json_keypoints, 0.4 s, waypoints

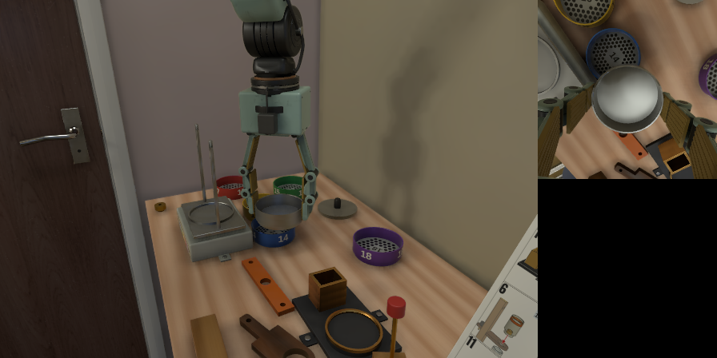R 665 624 914, 0 -1 -100, 78 -63 1, 101. Camera 408 -43 1273, 31 87 -39, 94 -35 -3
{"arm": {"points": [664.7, 625.3, 1034.1, 617.9, 662.1, 913.5, 712.2, 585.7, 914.6]}}

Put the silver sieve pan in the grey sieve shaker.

{"arm": {"points": [618.5, 711.8, 1040.3, 570.1, 744.8, 920.4, 666.2, 678.5, 920.2]}}
